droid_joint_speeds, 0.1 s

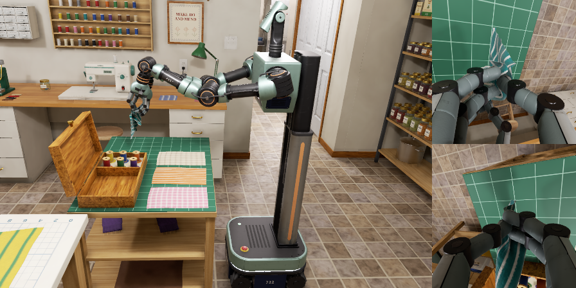R joints 66 -17 44 -6 -91 -160, 740 -49 1012, 32 10 -94, -94 13 -31, 0, tips 0 1 143, 12 7 146, -12 13 145. L joints 71 -16 45 -4 -97 -161, 738 53 1067, 32 -11 -94, 94 11 31, 0, tips 0 0 144, 12 -12 145, -12 -9 147. Torso joints 699. Base. Camera 453 1667 1582, -7 -92 -40, -100 6 3

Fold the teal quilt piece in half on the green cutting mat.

[0.03, 0.00, -0.22, -0.04, 0.31, -0.01, 1.00, 0.000, 0.000, 0.000, 0.000, 0.000, 0.000, 0.000, 0.000, 0.000, -0.08, 0.01, -0.02, -0.03, 0.23, -0.03, 1.00, 0.000, 0.000, 0.000, 0.000, 0.000, 0.000, 0.000, 0.000, 0.000, 0.000, 0.000, 0.000, 0.00]
